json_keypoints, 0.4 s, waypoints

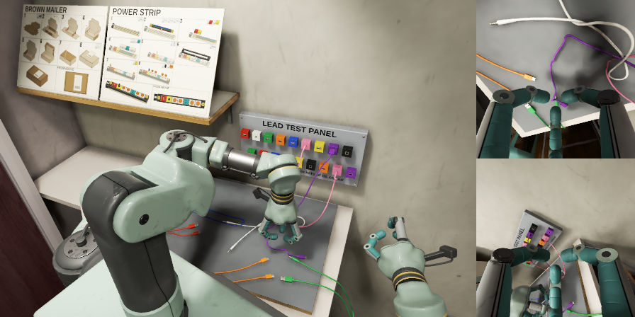R 556 -159 206, 88 45 -12, -11 -6 -99, 20, tips 0 -18 132, 15 9 133, -16 9 132. L 493 99 79, 0 0 -100, 93 37 0, 21, tips 0 19 133, 16 -9 133, -16 -9 132. Base. Camera -78 -221 799, 65 52 -56, 60 -80 -6
{"right": {"points": [450.5, -213.8, 221.1, 558.5, -158.0, 225.9, 554.1, -160.4, 186.4], "thumb": [0.0, -18.1, 132.4], "index": [15.1, 8.6, 132.5], "middle": [-15.9, 9.1, 132.4]}, "left": {"points": [493.5, 98.7, 198.5, 512.2, 106.6, 78.5, 474.5, 91.6, 78.5], "thumb": [0.0, 18.6, 132.8], "index": [15.7, -9.2, 132.8], "middle": [-15.8, -9.1, 132.5]}, "base": [0.0, 0.0, 0.000]}

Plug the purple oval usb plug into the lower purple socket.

{"right": {"points": [450.5, -213.7, 221.1, 558.5, -157.9, 226.0, 554.1, -160.3, 186.3], "thumb": [0.0, -18.6, 132.5], "index": [15.2, 8.7, 132.5], "middle": [-16.0, 9.2, 132.3]}, "left": {"points": [491.9, 68.2, 192.5, 511.9, 63.3, 72.6, 472.3, 73.1, 72.5], "index": [16.3, -8.8, 132.6], "middle": [-16.4, -8.8, 132.5]}, "base": [0.0, 0.1, 0.000]}
